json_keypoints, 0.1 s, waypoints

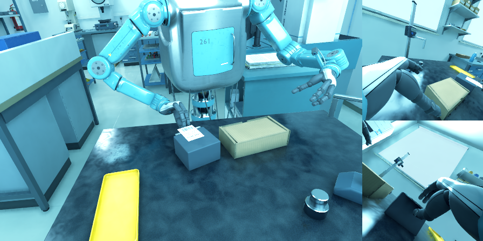R 369 -233 78, 85 10 -52, 52 7 85, 29, tips 15 25 124, 21 69 125, 4 69 125. L 484 178 153, -16 -83 -53, -96 26 -12, 96, tips 16 15 122, 21 -104 124, 4 -106 125. Base. Camera 1023 -439 477, -84 25 -48, 32 94 -8
{"right": {"points": [267.6, -245.6, 140.8, 356.5, -235.1, 57.2, 381.8, -231.8, 98.8], "thumb": [14.7, 24.9, 124.5], "index": [21.0, 68.8, 125.2], "middle": [4.0, 68.6, 125.5]}, "left": {"points": [503.3, 278.1, 217.0, 428.4, 193.7, 146.0, 539.4, 163.1, 160.0], "thumb": [15.5, 15.0, 121.7], "index": [21.2, -104.4, 124.4], "middle": [4.1, -105.9, 125.0]}, "base": [0.0, 0.0, 0.000]}

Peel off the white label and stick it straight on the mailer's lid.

{"right": {"points": [278.2, -244.9, 141.7, 366.2, -233.8, 57.3, 392.0, -230.8, 98.7], "thumb": [14.8, 24.6, 124.5], "index": [21.0, 69.0, 125.3]}, "left": {"points": [503.2, 278.0, 217.8, 435.0, 191.7, 147.7, 532.6, 164.9, 159.9], "thumb": [15.5, 2.8, 124.2], "index": [21.2, -90.2, 125.3], "middle": [4.1, -89.7, 125.3]}, "base": [-0.2, -0.3, 0.000]}
